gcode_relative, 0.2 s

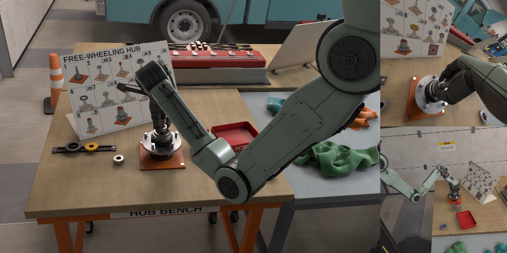R 628 -60 129, 0 0 -100, 45 -89 0, 25, tips 20 34 148, 31 78 150, 8 78 150, -14 48 79. Camera -103 557 774, 58 -59 -56, -68 -73 7

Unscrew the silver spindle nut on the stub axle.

G91 G1 X-0.1 Y0.2 Z0.3 A0.0 B0.3 C16.2 S7.5
M100 (thumb) 0.2 5.7 -1.1
M100 (index) -0.1 -3.6 -0.5
M100 (middle) -0.1 -2.0 -0.7
M100 (ring) 0.0 0.0 -1.9
